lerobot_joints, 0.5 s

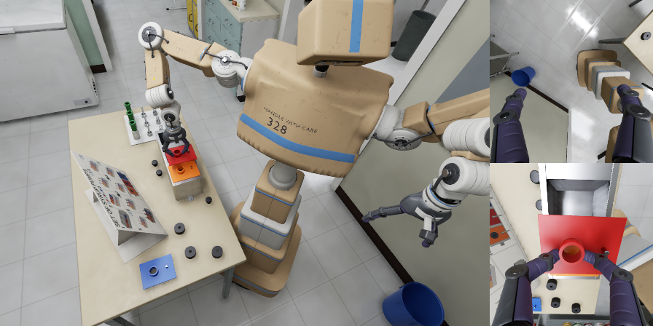R joints 59 99 -101 134 -55 -24 -21, 125 -457 206, 0 0 -100, -74 67 0, 27, tips 0 -22 146, 0 22 146. L joints -9 147 26 126 -54 46 -109, 286 330 517, 0 0 -100, 0 -100 0, 126, tips 0 75 146, 0 -74 147. Torso joints 666. Base. Camera 721 42 1093, -60 -19 -78, -41 91 10
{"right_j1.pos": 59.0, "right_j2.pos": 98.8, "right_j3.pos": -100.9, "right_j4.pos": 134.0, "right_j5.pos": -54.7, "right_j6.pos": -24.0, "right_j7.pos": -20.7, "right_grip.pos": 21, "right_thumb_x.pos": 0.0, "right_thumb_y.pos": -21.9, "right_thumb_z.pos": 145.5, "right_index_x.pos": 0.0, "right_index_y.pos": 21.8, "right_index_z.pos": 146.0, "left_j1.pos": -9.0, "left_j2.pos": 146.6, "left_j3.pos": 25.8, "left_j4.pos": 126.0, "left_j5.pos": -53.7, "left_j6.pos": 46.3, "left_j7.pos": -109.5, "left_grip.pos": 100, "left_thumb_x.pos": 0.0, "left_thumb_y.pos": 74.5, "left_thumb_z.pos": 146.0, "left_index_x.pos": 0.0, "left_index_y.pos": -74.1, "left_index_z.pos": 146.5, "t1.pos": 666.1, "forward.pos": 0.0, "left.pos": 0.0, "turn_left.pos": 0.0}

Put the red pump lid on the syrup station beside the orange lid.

{"right_j1.pos": 54.5, "right_j2.pos": 105.6, "right_j3.pos": -110.2, "right_j4.pos": 123.6, "right_j5.pos": -37.0, "right_j6.pos": -18.4, "right_j7.pos": -41.8, "right_grip.pos": 10, "right_thumb_x.pos": 0.0, "right_thumb_y.pos": -8.1, "right_thumb_z.pos": 140.6, "right_index_x.pos": 0.0, "right_index_y.pos": 0.3, "right_index_z.pos": 138.2, "left_j1.pos": -9.2, "left_j2.pos": 146.7, "left_j3.pos": 25.8, "left_j4.pos": 125.9, "left_j5.pos": -53.7, "left_j6.pos": 46.2, "left_j7.pos": -109.5, "left_grip.pos": 100, "left_thumb_x.pos": 0.0, "left_thumb_y.pos": 74.5, "left_thumb_z.pos": 146.0, "left_index_x.pos": 0.0, "left_index_y.pos": -74.1, "left_index_z.pos": 146.5, "t1.pos": 666.1, "forward.pos": 0.0, "left.pos": 0.0, "turn_left.pos": 0.0}
